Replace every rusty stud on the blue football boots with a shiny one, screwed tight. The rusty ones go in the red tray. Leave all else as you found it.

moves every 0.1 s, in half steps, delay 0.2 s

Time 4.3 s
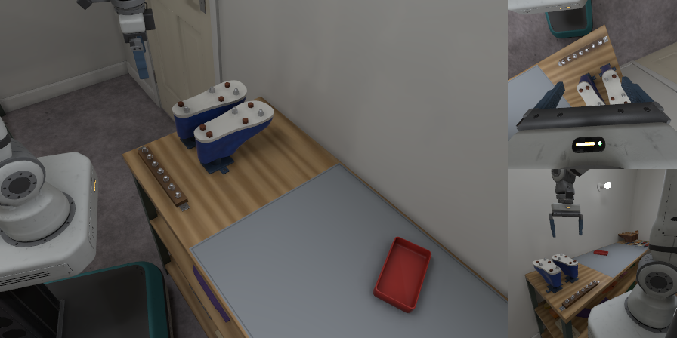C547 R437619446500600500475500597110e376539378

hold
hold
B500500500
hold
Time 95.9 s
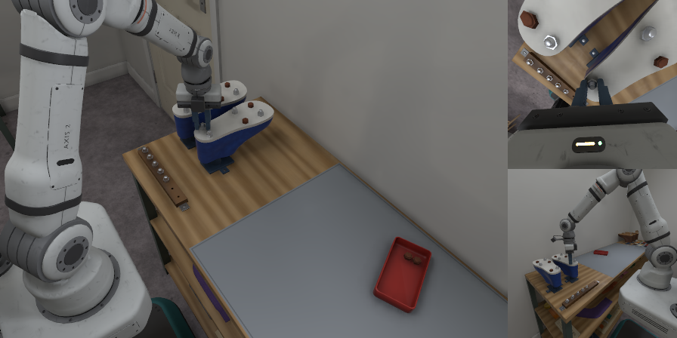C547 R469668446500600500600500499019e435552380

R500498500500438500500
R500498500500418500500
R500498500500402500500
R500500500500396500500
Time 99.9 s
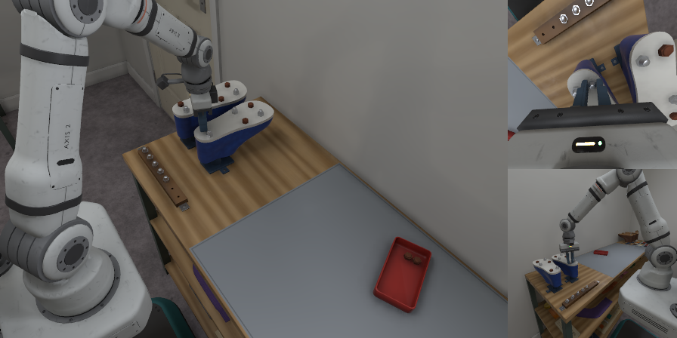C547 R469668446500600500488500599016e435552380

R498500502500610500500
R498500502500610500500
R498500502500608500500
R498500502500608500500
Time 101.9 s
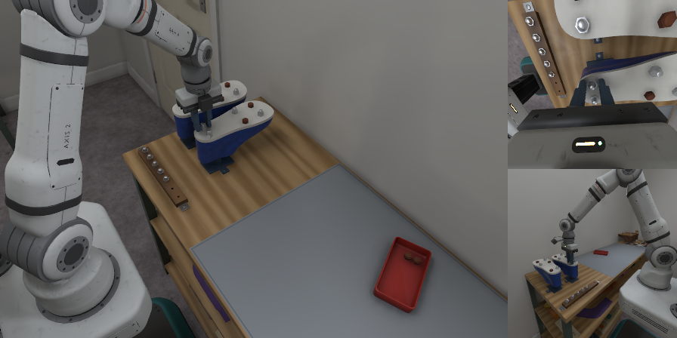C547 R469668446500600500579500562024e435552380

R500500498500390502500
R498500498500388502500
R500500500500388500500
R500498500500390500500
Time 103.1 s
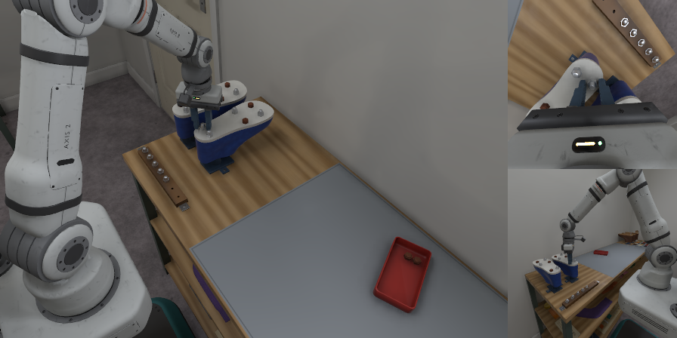C547 R469668446500600500402500517024e435552380

R500498500500526498500
R500498500500562500500
R500500500500592500500
R500500500500606500500
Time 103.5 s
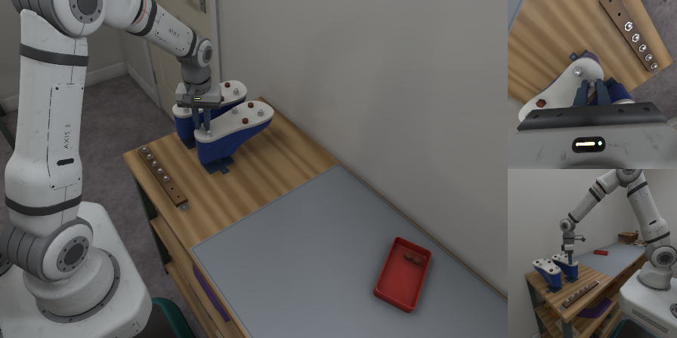C547 R469668446500600500401500511016e435552380

R498500500500608500500
R498500500500608500500
R498500500500608500500
R498500500500608500500
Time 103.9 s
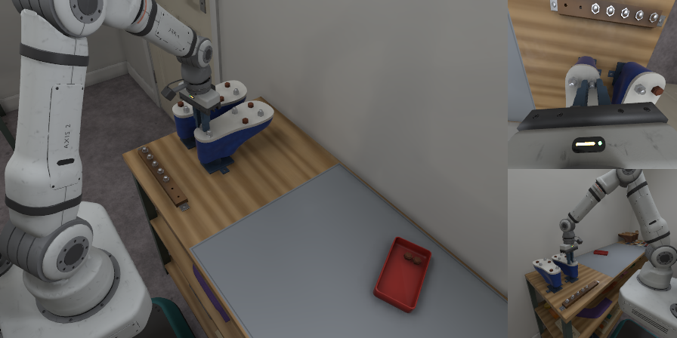C547 R469668446500600500427500568016e435552380

R498500500500608500500
R498500500500608500500
R498500500502608500500
R498500500502608500500
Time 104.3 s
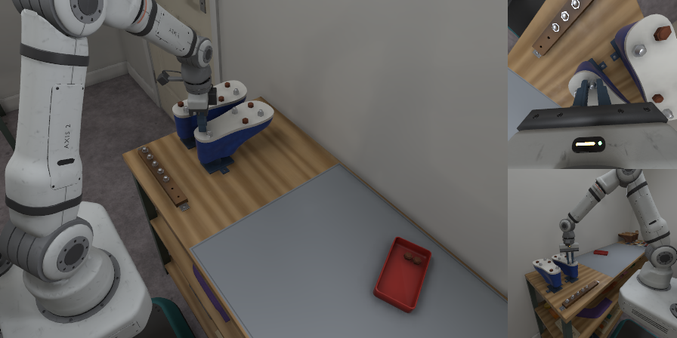C547 R469668446500600500509500600016e435552380

R498498502500608500500
R500500502500608500500
R500500502500604500500
R500500502500586500500
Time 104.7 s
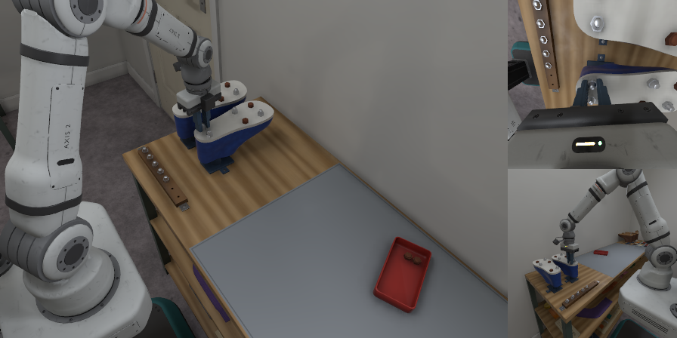C547 R469668446500600500571500570016e435552380

R500498502500564498500
R500498500500538498500
hold
hold
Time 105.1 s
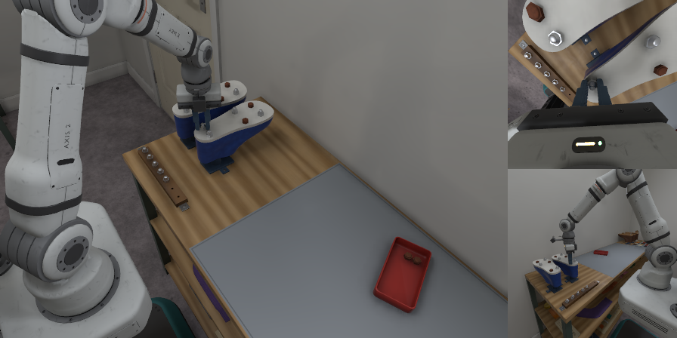C547 R469668446500600500600500510017e435552380

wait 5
R498498498500504500510
R498498498500504500509
hold
hold
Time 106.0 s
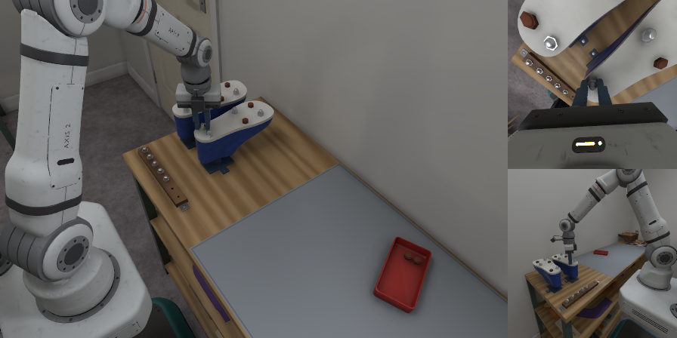C547 R469668446500600500600500499017e435552380

R502488500500500500500
R502468500500496500500
R514460503
R533470508500496500500
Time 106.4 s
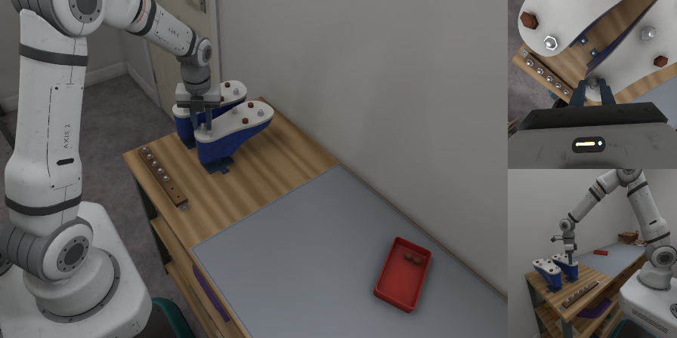C547 R469667446500600500600500498026e434552379

R558484515500494502500
R580494519500492502500
R588500521500492500500
R587502523500492498500
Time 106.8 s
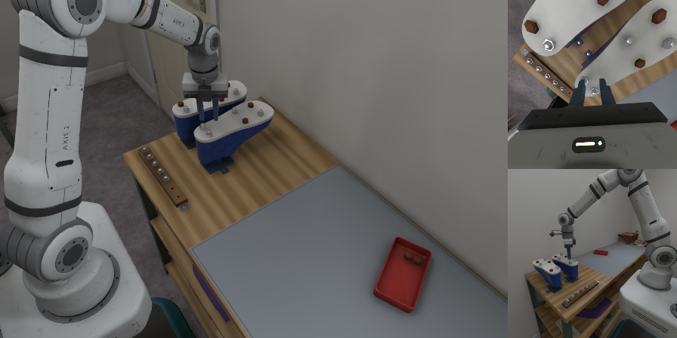C547 R473661447500600500600500501026e436552379

R573502520500494498500
R557504513500496500500
R535504509500496500500
R516502503
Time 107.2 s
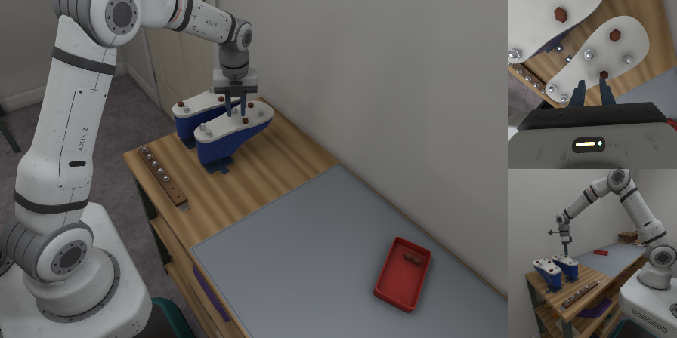C547 R494661452500600500600500508026e446558384

hold
hold
hold
hold
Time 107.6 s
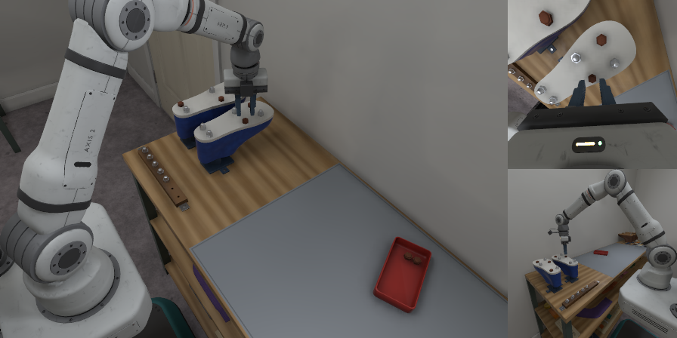C547 R498662453500600500600500509026e449560386

R498500502
hold
hold
R500500500
hold
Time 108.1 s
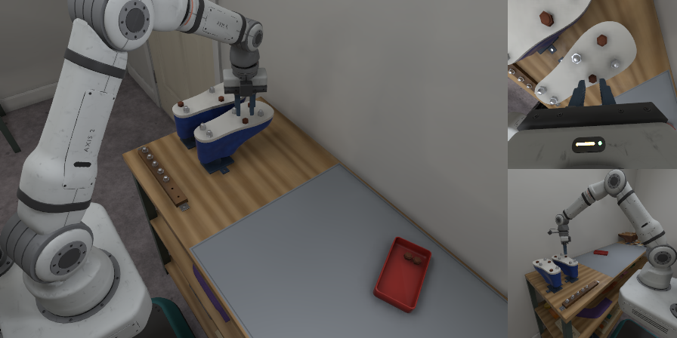C547 R498662453500600500600500509026e449560386

hold
R500512500
R500526498
R500530498
R500524500
R500514500
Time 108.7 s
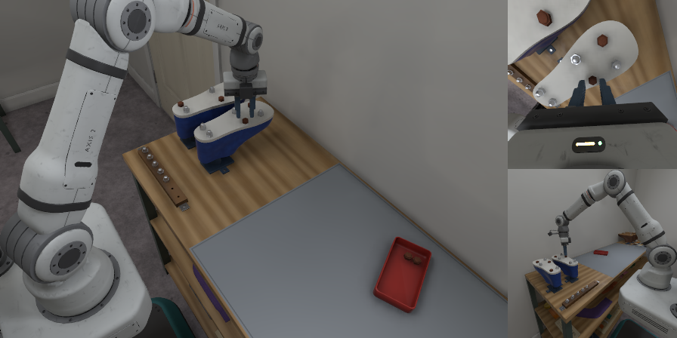C547 R498665453500600500600500509026e449561387

R500508500500500500474
hold
R500500500500498500500
hold
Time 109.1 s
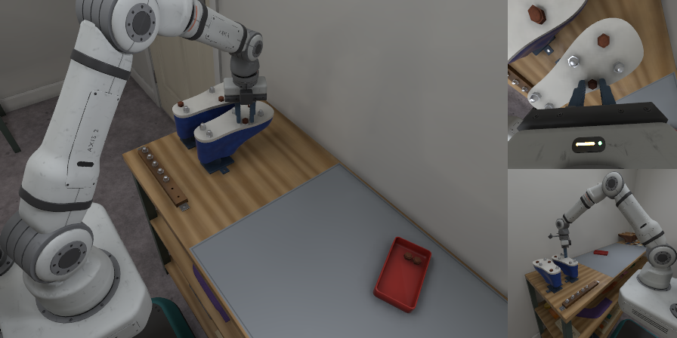C547 R498668453500600500600500509026e450562388

hold
hold
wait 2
R500498500500454500500
R500498500500410500500
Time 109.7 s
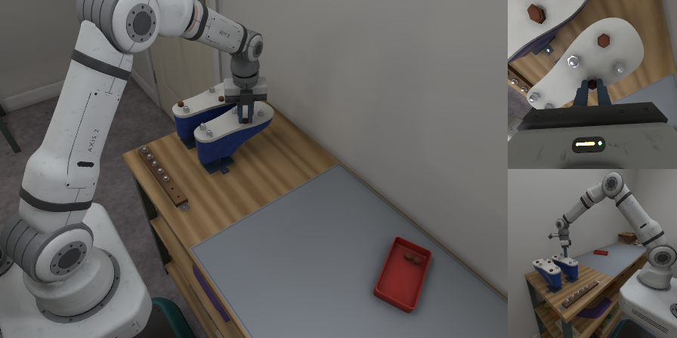C547 R498669453500600500600500510016e450562388

R500498500500394500500
R500498500500392500500
R500498500500392500500
R500498500500392500500
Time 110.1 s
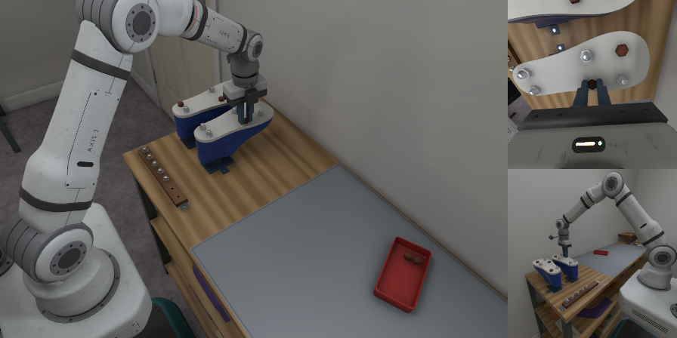C547 R498669453500600500587500550016e450562388

R500498500500392500500
R500498500500392500500
R500498502500392500500
R500498502500392500500
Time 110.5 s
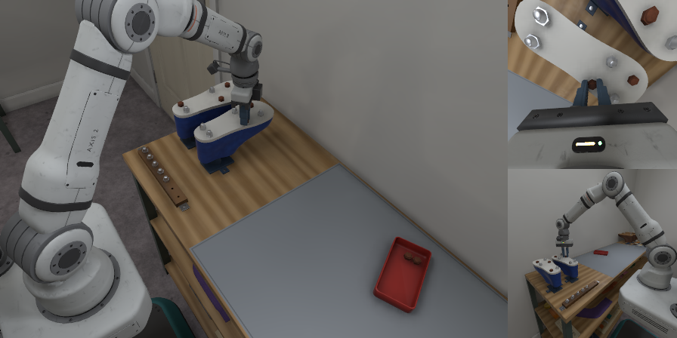C547 R498668453500600500514500599016e450562388

R500498502500390500500
R500498502500390500500
R500498502500392500500
R500498502500392500500
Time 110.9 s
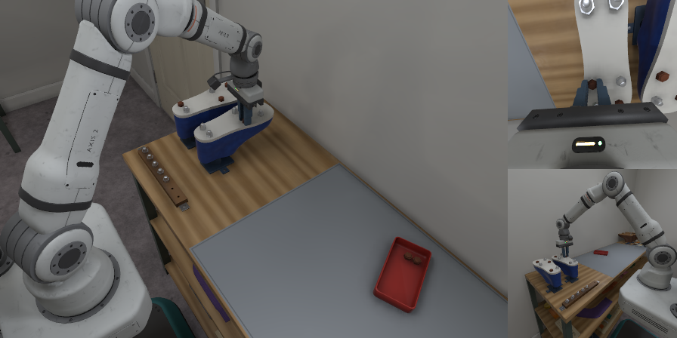C547 R498668453500600500437500578016e450562388

R500496502500392500500
R500496502500392500500
R499496504500392500500
R499496504500392500500
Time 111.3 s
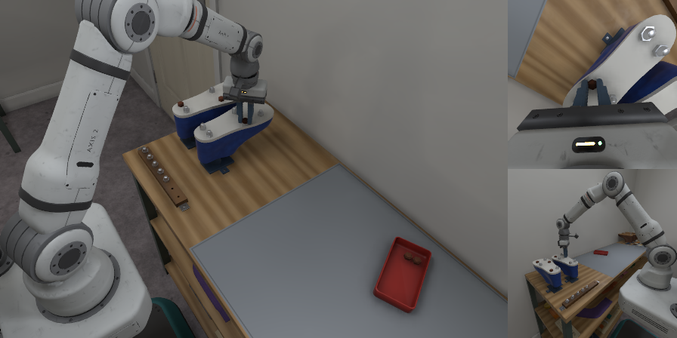C547 R498668453500600500400500508016e450562388

R497496504500392500500
R497496504500392500500
R498496502500392500500
R498496502500400500500
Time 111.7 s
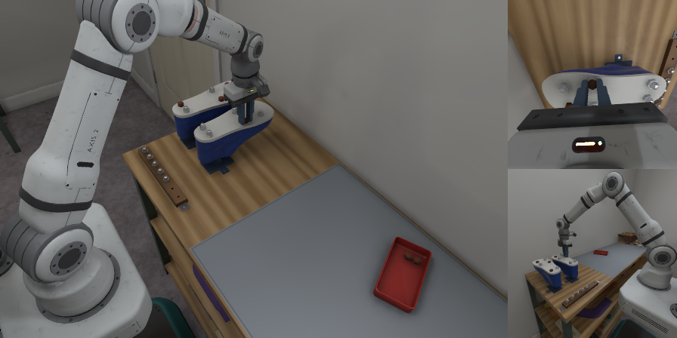C547 R498668453500600500425500434016e450562388

R498496502500436500500
hold
hold
hold
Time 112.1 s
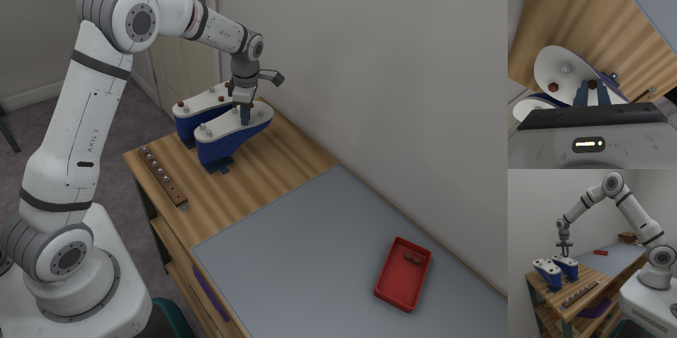C547 R498668453500600500480500402016e450562388

R498496502500502500510
R498496502500506500508
R498496502500512500500
R498496502500520500500
R500500500500540500500
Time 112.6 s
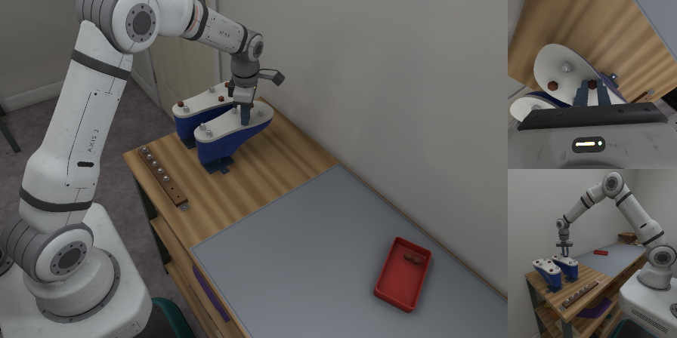C547 R498668453500600500483500401017e450562388

R500502500500562500500
R498500500500584500500
R498500500500598500500
R500500500500604500500
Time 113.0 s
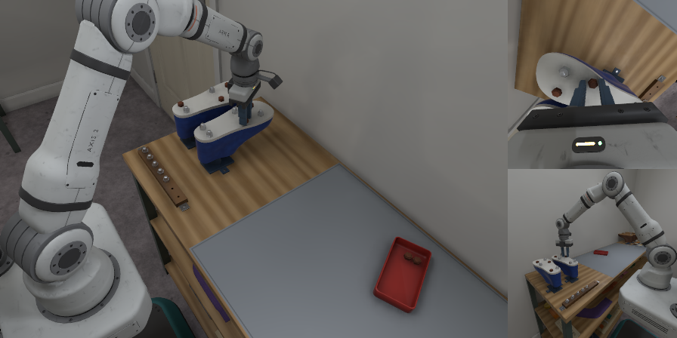C547 R498668453500600500455500411024e450562388

R500500498500604500500
R500500498500604500500
R500500500500606500500
R500500500500606500500
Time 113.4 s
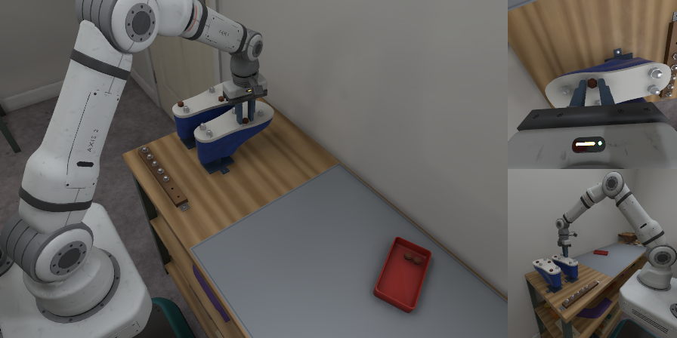C547 R498668453500600500410500457024e450562388

R500500500500606500500
R500500500500604500500
R500500500500604500500
R500500500500606500500
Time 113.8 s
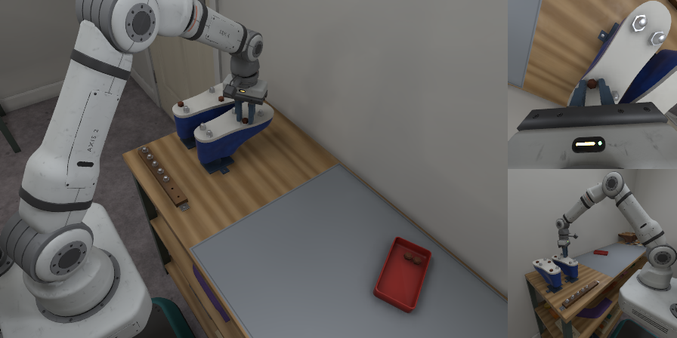C547 R498668453500600500409500542024e450562388

R500498500500606500500
R500498500500604500500
R500500500500604498500
R500500500500606498500
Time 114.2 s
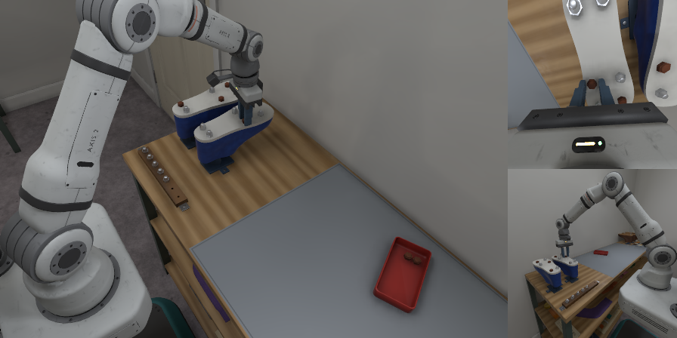C547 R498668453500600500457500590024e450562388

R498500500500606500500
R498500500500604500500
R500500500500602500500
R500498500502590500500
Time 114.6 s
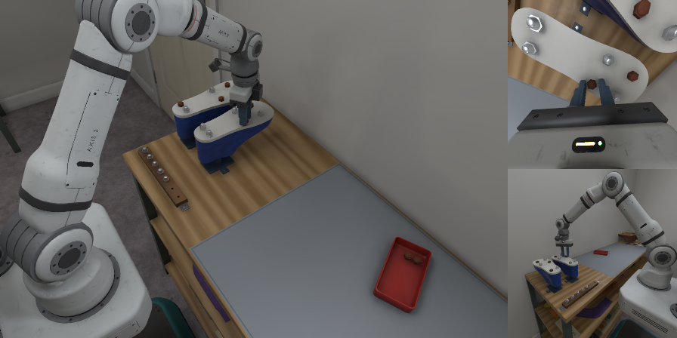C547 R498668453500600500543500590024e450562388

R500498500502574500476
R500498500500546500500
R500500500500520500500
R500500500500496500500
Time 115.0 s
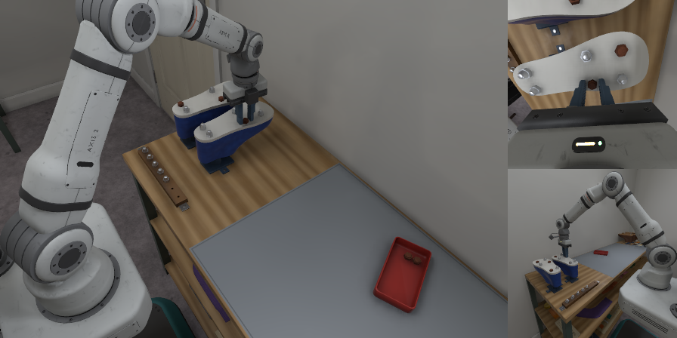C547 R498668453500600500590500544024e450562388

R500500500500474500500
R500500500500438500500
R500500500500408500500
R500500500500394500500
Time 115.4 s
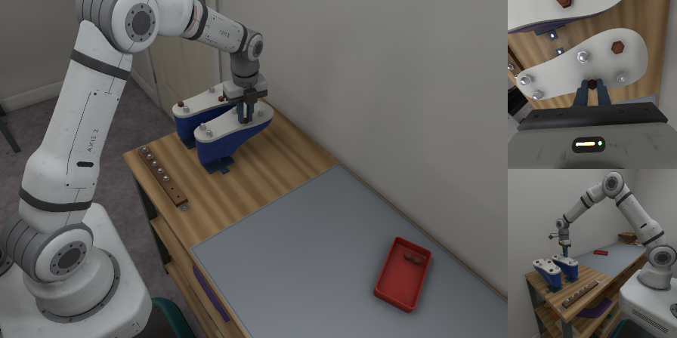C547 R498668453500600500590500544016e450562388

R500500500500390500500
R500500500500390500500
R502500500500392500500
R502500500500392500500
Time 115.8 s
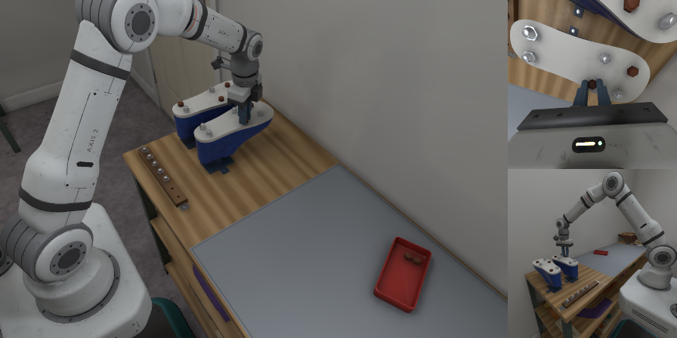C547 R498668453500600500545500589016e450562388

R502500502500390500500
R502500502500390500500
R502500502500390500500
R502500502500392500500
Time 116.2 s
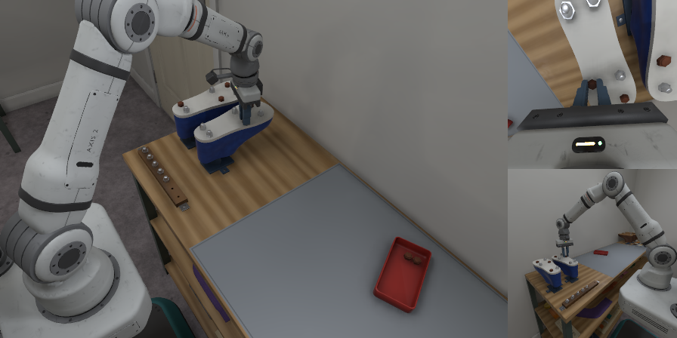C547 R498668453499600500457500590016e450562388

R501500504500392500500
R499500504502390500500
R499500504502390500500
R499500504500392500500
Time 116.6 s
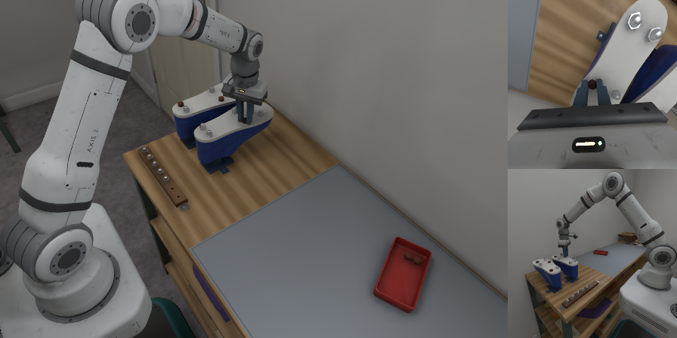C547 R498668453500600499405500530016e450562388

R499498504500390500500
R497498504502390500500
R497498504502392500500
R497498504500392500500
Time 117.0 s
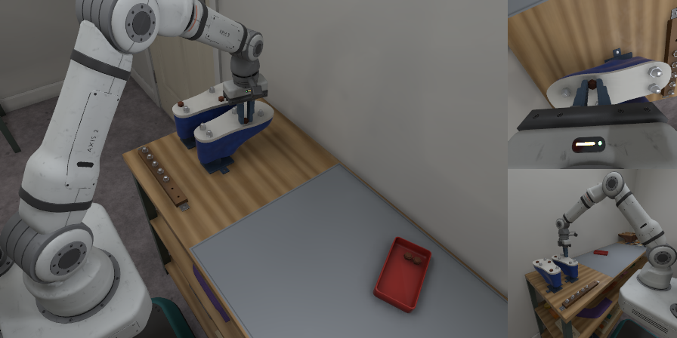C547 R498668453500600499413500451016e450562388

R497498504500398500500
R497498504502436502500
R496498501502476502500
R496498501500496500500
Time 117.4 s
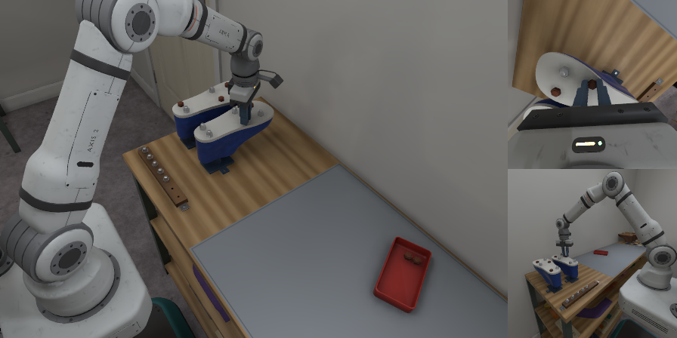C547 R499668453500600500465500406016e450562388

hold
hold
R496498501500502500510
R496498501500506500508
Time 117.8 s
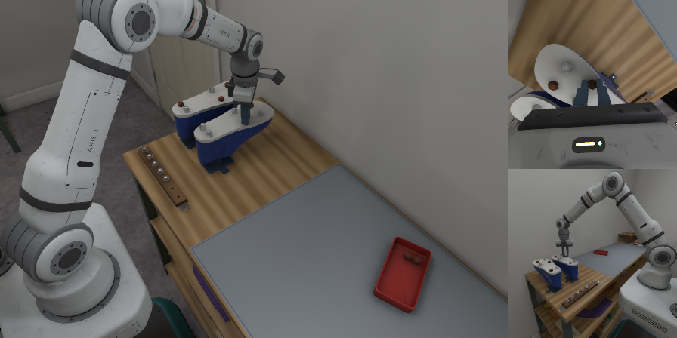C547 R499668453500600500484500401016e450562388

R496498501500512502500
R496498501500520502500
R500500500500540500500
R500500500500562500500
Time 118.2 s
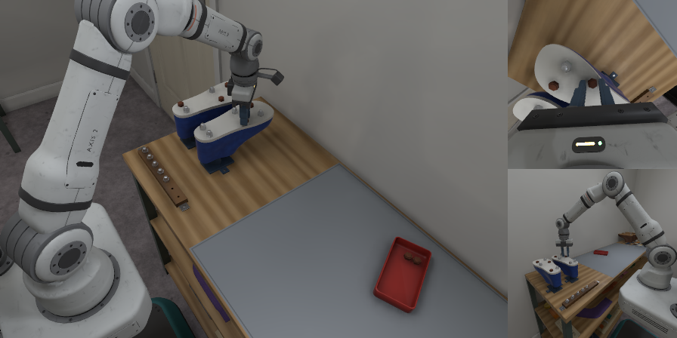C547 R498668453500600500480500402024e450562388

R500500500500584500500
R500500500500598500500
R500500500500604498500
R500500500500604498500
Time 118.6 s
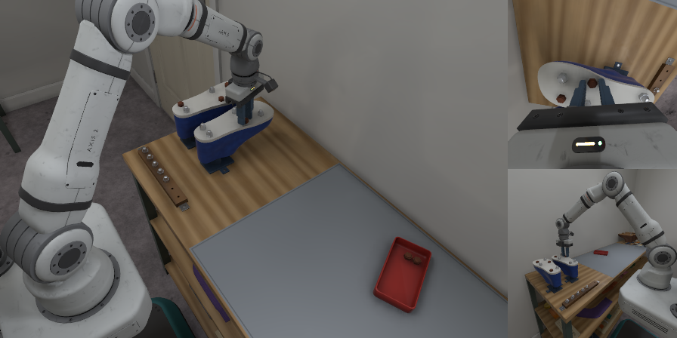C547 R498668453500600500433500426024e450562388

R500500500500604500500
R500500500502606500500
R500500500500606500500
R500500498500604500500
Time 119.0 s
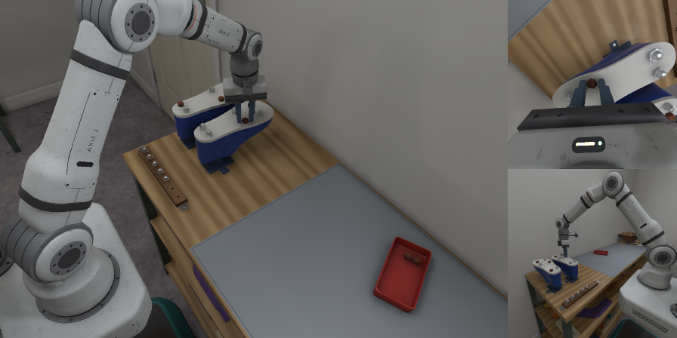C547 R498668453500600500400500494024e450562388

R500502500500604500500
R500500500500606500500
R498498500500606500500
R500498500500604500500
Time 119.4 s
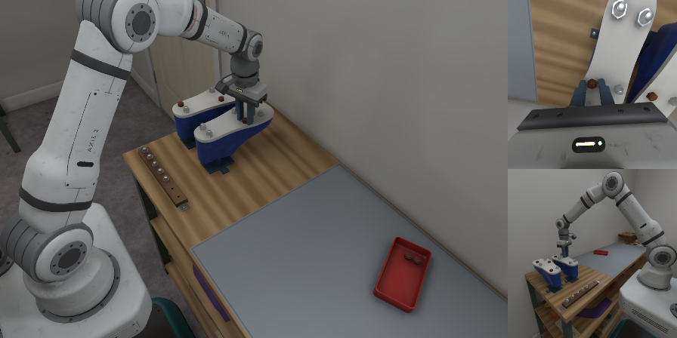C547 R498668453500600500426500567024e450562388

R500500500500604500500
R500500500500606500500
R500500500500606498500
R500498500500606498500
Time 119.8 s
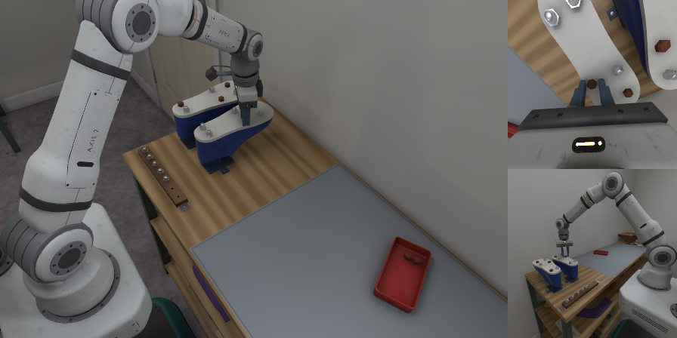C547 R498668453500600500485500599024e450562388

R500500500502604500500
R500500500502602500500
R500500500500590500500
R498498500500574500476
